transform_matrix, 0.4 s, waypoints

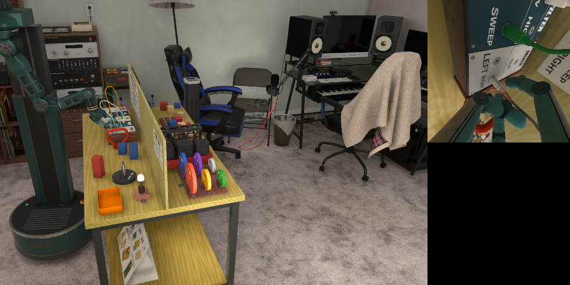R 119 495 908, 15 74 -65, 9 65 76, 32, tips 0 29 103, 19 11 151, -19 11 151. Base. Camera 2097 829 1792, -89 12 -45, 12 99 3
matrix: -0.984 0.089 0.155 0.119 0.175 0.649 0.740 0.495 -0.035 0.755 -0.655 0.908; gripper: 0.032; thumb: 0.000 0.029 0.103; index: 0.019 0.011 0.151; middle: -0.019 0.011 0.151
base: 0.000 0.000 0.000

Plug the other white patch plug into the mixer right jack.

matrix: -0.984 0.089 0.155 0.118 0.175 0.649 0.740 0.483 -0.035 0.756 -0.654 0.912; thumb: 0.000 0.029 0.106; index: 0.019 0.011 0.152; middle: -0.019 0.011 0.152
